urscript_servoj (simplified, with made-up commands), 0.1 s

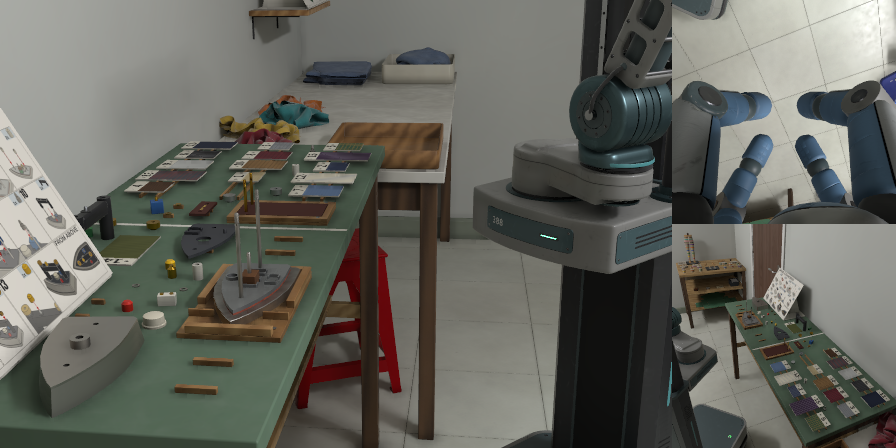R joints -73 -11 18 81 -1 81 15, 147 562 211, 0 1 -100, 35 94 0, 37, tips 0 -28 157, 29 0 157, 0 28 157, -28 0 158. Torso joints 581. Base. Camera 1228 961 493, -56 -77 -31, -80 60 -2
servoj([-1.2825, -0.1833, 0.3116, 1.4150, -0.0154, 1.4096, 0.2636])
rq_move(196)
set_thumb([0.000, -0.028, 0.157])
set_index([0.029, 0.000, 0.157])
set_middle([0.000, 0.028, 0.157])
set_ring([-0.028, 0.000, 0.158])
set_torso([0.581])
set_base([0.000, 0.000, 0.0000])

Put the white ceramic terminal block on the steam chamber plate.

servoj([-1.2806, -0.1816, 0.3121, 1.4126, -0.0113, 1.4115, 0.2647])
set_thumb([0.000, -0.027, 0.157])
set_index([0.028, 0.000, 0.157])
set_base([0.022, -0.001, -0.0883])
